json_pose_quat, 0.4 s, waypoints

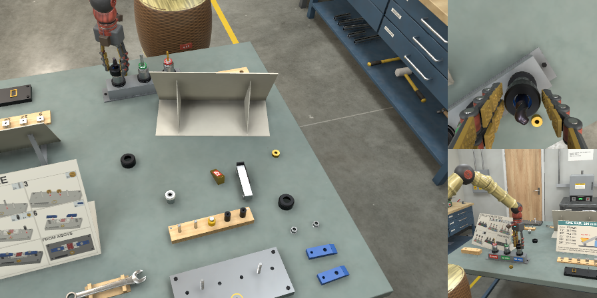R 496 -366 129, 0 -1 -100, -57 -82 0, 56. Base. Camera 1791 -471 1146, -59 26 -76, 36 93 4
{"arm": {"position": [0.496, -0.366, 0.129], "rotation": [0.003, 0.954, -0.300, 0.003], "gripper": 0.056}, "base": [0.000, 0.000, 0.000]}

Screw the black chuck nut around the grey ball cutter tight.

{"arm": {"rotation": [0.005, 0.985, 0.172, 0.003]}}
